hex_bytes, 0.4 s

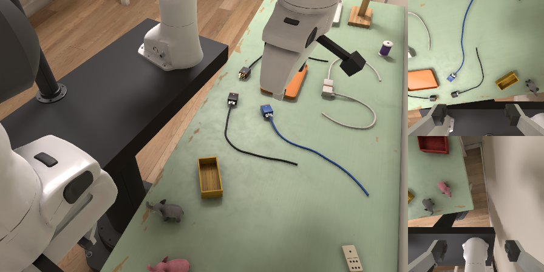R -170 360 120, 0 100 0, -54 0 -84, 80. L 150 384 475, 0 100 0, -54 0 -84, 80. Camera 610, -2 75 66, 100 2 0

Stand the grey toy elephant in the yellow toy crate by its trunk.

8008008008008008000006FA9E58BB8007FD73AA14
